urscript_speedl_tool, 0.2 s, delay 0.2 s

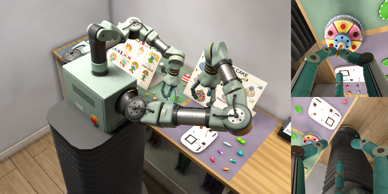R 295 846 910, 0 100 0, -66 0 -75, 53, tips 0 -35 147, 30 17 147, -30 18 146. L 175 1089 1178, -9 99 -11, 50 14 86, 42, tips 0 7 145, 11 -8 149, -56 -33 147. Base. Camera 2018, 3 68 73, 100 -4 0

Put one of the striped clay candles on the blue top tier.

speedl(in_tool([0.000, 0.000, 0.000, 0.00, 0.00, 0.00]), a=5) # right
rq_move(160) # right
set_thumb([0.000, 0.000, 0.000]) # right
set_index([0.000, 0.000, 0.000]) # right
set_middle([0.000, 0.000, 0.000]) # right
speedl(in_tool([-0.004, 0.007, 0.051, 0.00, 0.00, 0.00]), a=5) # left
rq_move(207) # left
set_thumb([0.000, 0.000, 0.000]) # left
set_index([0.000, 0.000, 0.000]) # left
set_middle([0.000, 0.000, 0.000]) # left
set_base([0.000, 0.000, 0.00])
